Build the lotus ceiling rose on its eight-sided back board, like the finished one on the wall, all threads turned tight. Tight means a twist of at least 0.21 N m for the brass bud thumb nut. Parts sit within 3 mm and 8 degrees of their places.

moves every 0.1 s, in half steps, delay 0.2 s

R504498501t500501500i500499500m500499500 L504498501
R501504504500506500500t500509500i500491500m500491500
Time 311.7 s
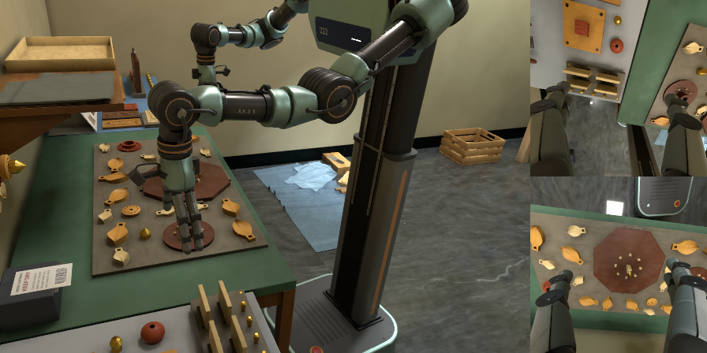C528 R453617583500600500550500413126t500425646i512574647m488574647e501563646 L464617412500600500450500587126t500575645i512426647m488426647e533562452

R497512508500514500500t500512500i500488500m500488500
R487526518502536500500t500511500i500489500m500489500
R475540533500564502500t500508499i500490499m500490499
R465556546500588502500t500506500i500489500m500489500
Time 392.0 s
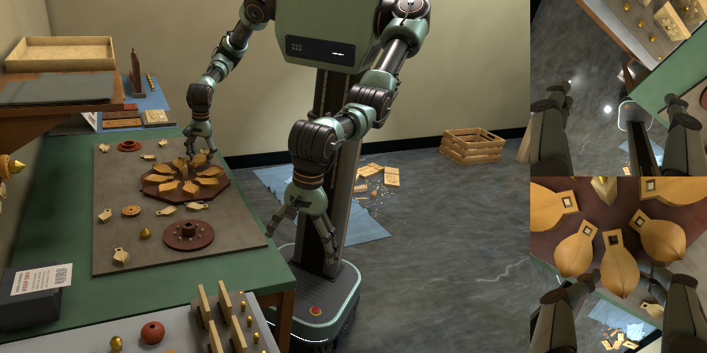C528 R447665586499600500413499550046t500468645i512532646m488532646e464588662 L524635425500600500414500550126t500575645i512426647m488426647e565579493

R502502502500500500500
hold
hold
hold
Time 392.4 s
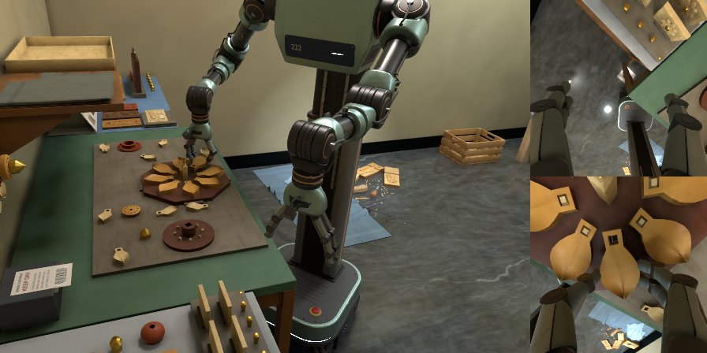C528 R447667586500600500413500550046t500468645i512532646m488532646e466590661 L524635425500600500414500550126t500575645i512426647m488426647e565579493

hold
hold
R500498500
R500498498
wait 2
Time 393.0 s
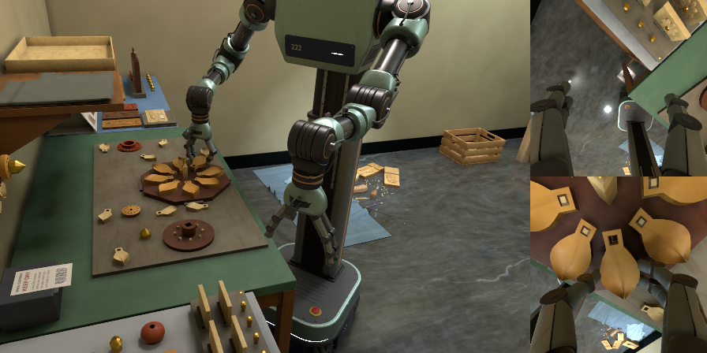C528 R447667586500600500413500550046t500468645i512532646m488532646e466590661 L524635425500600500414500550126t500575645i512426647m488426647e565579493

hold
R502500502
R500502502500502500500
R500504502500504500500
R502506500
R502508500
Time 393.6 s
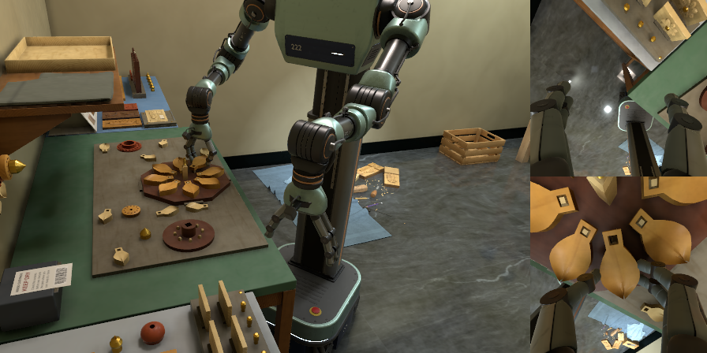C528 R447668586500600500414500550046t500468645i512532646m488532646e466590661 L524635425500600500414500550126t500575645i512426647m488426647e565579493

R502510500
R502510500
R500510500
R500508500
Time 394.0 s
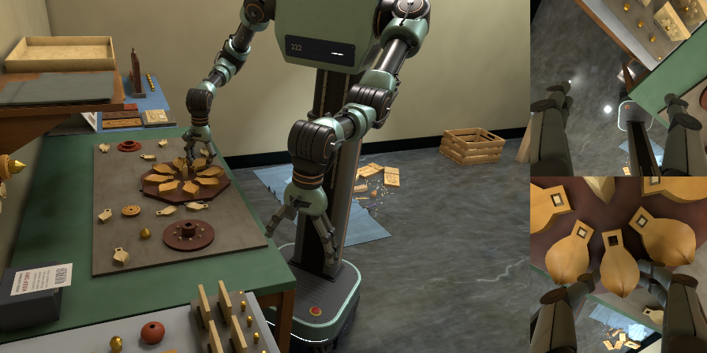C528 R447670586500600500414500551046t500469645i512532646m488532646e468592660 L524635425500600500414500550126t500575645i512426647m488426647e565579493

R500508500
R500498500
Rt500516497m500485497
hold
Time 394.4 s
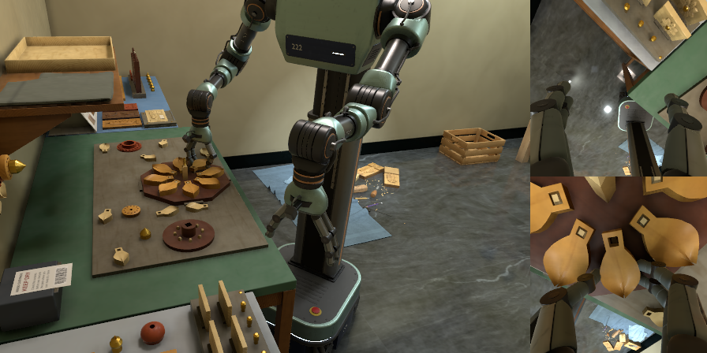C528 R447671586500600500414500551046t500469645i512532646m488532646e469593660 L525635425500600500414500550126t500575645i512426647m488426647e565579493

hold
hold
hold
R500488500
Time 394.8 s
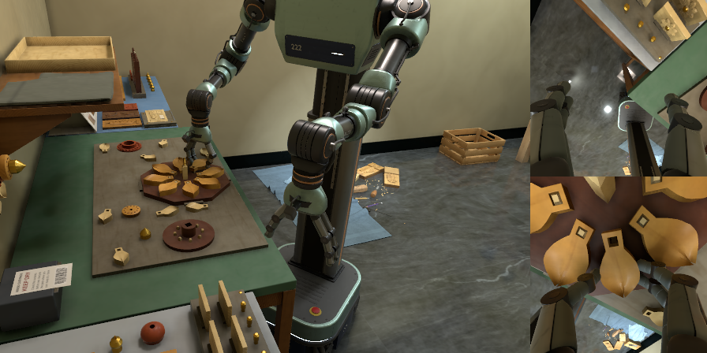C528 R447670586500600500414500551046t500469645i512532646m488532646e469592660 L524635425500600500414500550126t500575645i512426647m488426647e565579493

R500478500
R502482502
R502492502
hold
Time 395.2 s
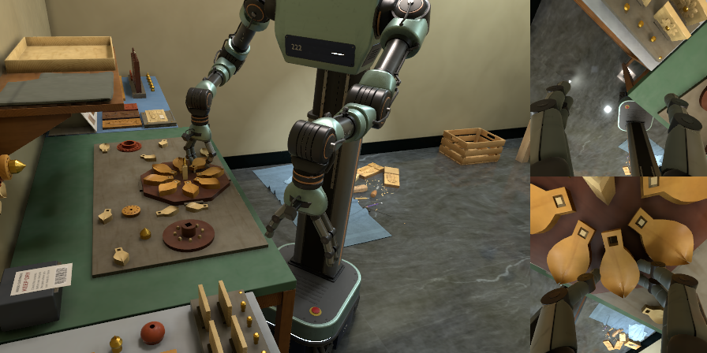C528 R447668586500600500414500551046t500468645i512532646m488531646e467591660 L524635425500600500414500550126t500575645i512426647m488426647e565579493

hold
hold
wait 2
R502496500502500500500
R502492502504500499500
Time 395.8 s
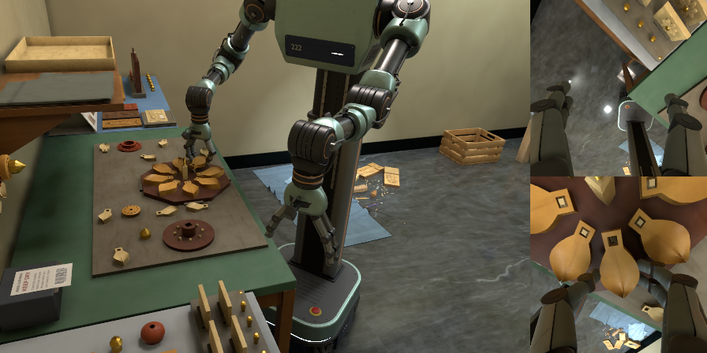C528 R447667586500600500414500551046t500468645i512532646m488531646e466590661 L524635425500600500414500550126t500575645i512426647m488426647e565579493

R502492502506500497500
R500496500507500495500
R502502500507500495500
R502506500505500497500
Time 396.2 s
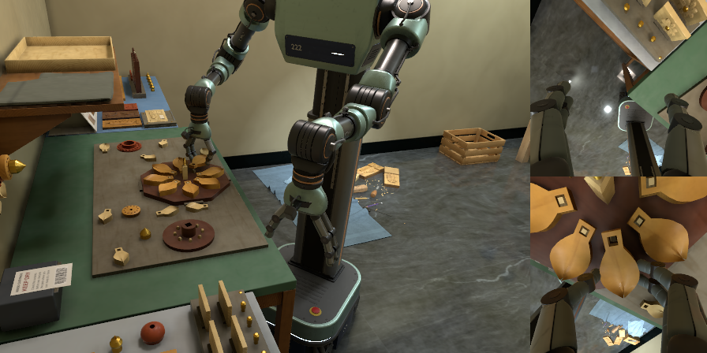C528 R447667586501600503414500551046t500468645i512532646m488531646e466591659 L524635425500600500414500550126t500575645i512426647m488426647e565579493

R502504500502500498500
R502500502
hold
hold
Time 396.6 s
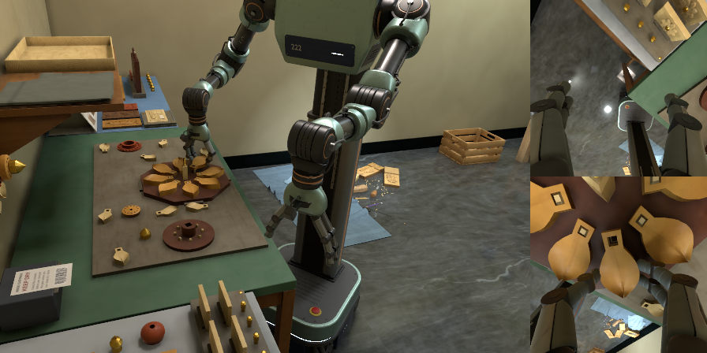C528 R447668586504600507414500551046t500468645i512532646m488531646e467594657 L524635425500600500414500550126t500575645i512426647m488426647e565579493

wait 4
R502500502502500502500
R502504502
R502506500
R502508500
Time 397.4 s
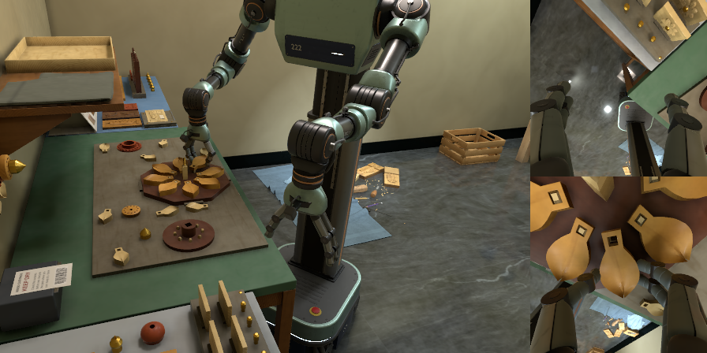C528 R447668586504600507414499551046t500468645i512532646m488531646e468594657 L524635425500600500414500550126t500575645i512426647m488426647e565579493

R502508500
R500508500
R502510500
R502508502
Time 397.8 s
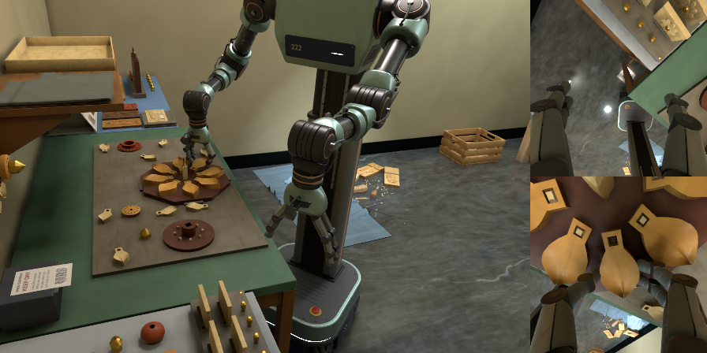C528 R447670586503600507414499551046t500468645i512532646m488531646e469596656 L524635425500600500414500550126t500575645i512426647m488426647e565579493

R502504502
hold
hold
R500498500
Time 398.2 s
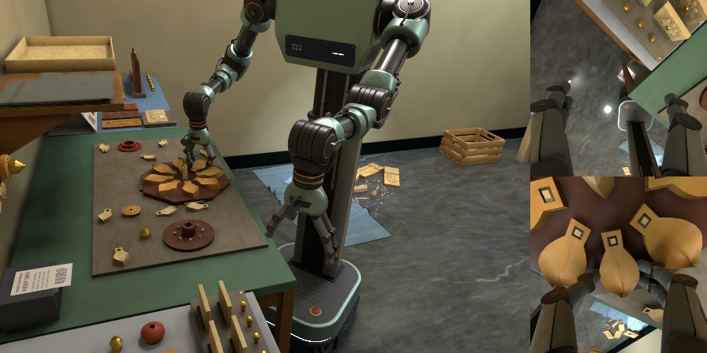C528 R447671586503600507414499551046t500468645i512531646m488531646e470597655 L524635425500600500414500550126t500575645i512426647m488426647e565579493

Rt500518495i500487498m500486496
hold
hold
R502498500
hold
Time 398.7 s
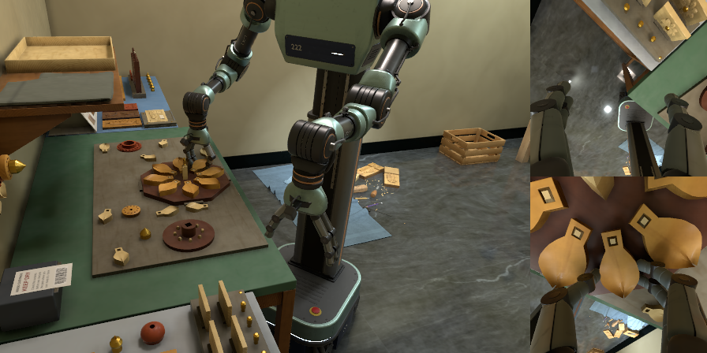C528 R447671586503600507414499551046t500468645i512531646m488531646e470597655 L524635425500600500414500550126t500575645i512426647m488426647e565579493

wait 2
R500500502t500514496i500490498m500488497
R499502504498500498500t500505499i500496499m500495499
Rt500499500i500501500m500501500
Rt500499500i500503500m500502500
R500494502t500498500i500504501m500504500
